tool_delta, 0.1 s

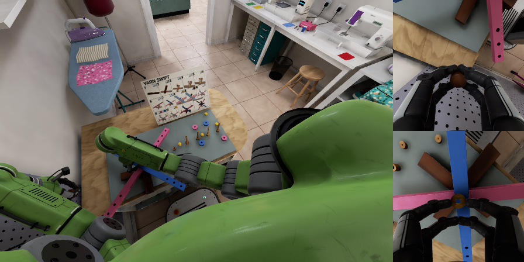R -301 674 214, 2 100 0, -50 1 -87, 21, tips 18 -18 131, 18 19 131, -18 5 130, -18 -7 130. L -509 591 57, 0 100 0, 74 0 -67, 0, tips 19 5 146, 18 -8 145, -18 -13 147, -18 12 146. Base. Camera 784, 0 86 51, 100 0 0

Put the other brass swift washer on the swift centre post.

R498508504499499495485t500504498i500493497m500496498r500505498 L500500500500500500500t499496498i500505498m500509497r500491497 B500500500
